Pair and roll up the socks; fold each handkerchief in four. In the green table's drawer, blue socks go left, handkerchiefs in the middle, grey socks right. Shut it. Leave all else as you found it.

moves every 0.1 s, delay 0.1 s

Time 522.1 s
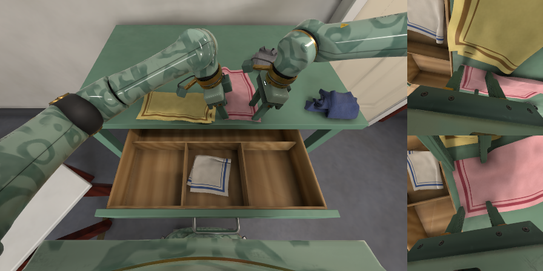C560 R540600331481598501501499600049e604519290 L517600331538593500501500600049e434566299 E500560

hold
L500502500
L500504500
hold
L500504500
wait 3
L500503500
hold
hold
R500503499499500500490 L500503500501500500490
R500503499499500500490 L500503500501500500490
hold
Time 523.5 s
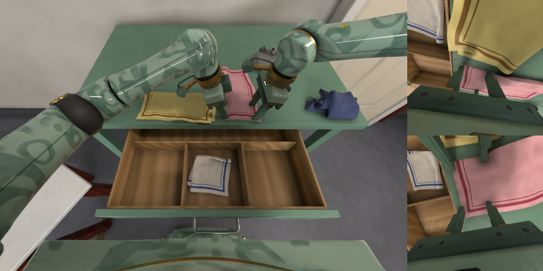C560 R540600331481598501501500600039e604519290 L517600331538592499501500600039e434567299 E500560

L500503501500500501500
R501503499500500500490 L500503501500500501493
R501503499499500500490
R500503499499500500500
R500503500499500500503
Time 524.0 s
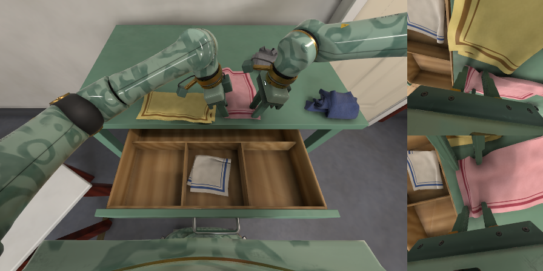C560 R540600331481598500501500600029e604519290 L518600331538593499501501600032e434566299 E500560

R500503499500500500492 L499503500501500500490
R500503500500500500490
hold
hold
R501503499499500500490 L500503501500500501490
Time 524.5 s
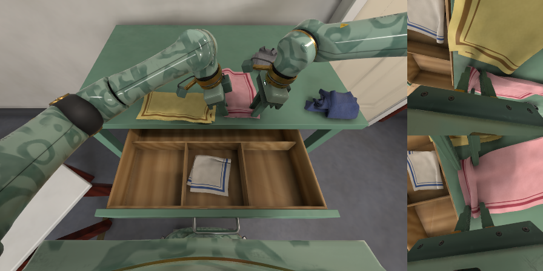C560 R540600331481598501501499600022e604519290 L517600331538592499501500600022e433567299 E500560

R501503499499500500490 L499503501500500501490
hold
R500503499500500500503
R500503499500500500494 L500503500500500500494
R501503500499500500493 L500503500500500500494
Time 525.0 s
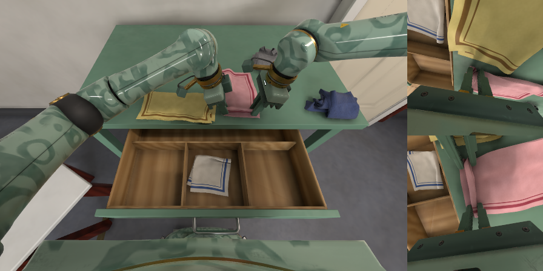C560 R540600331481598501501499600015e604519290 L517600331538593499501500600010e434566299 E500560

R501503500499500500495
R500503499500500500495
hold
hold
hold
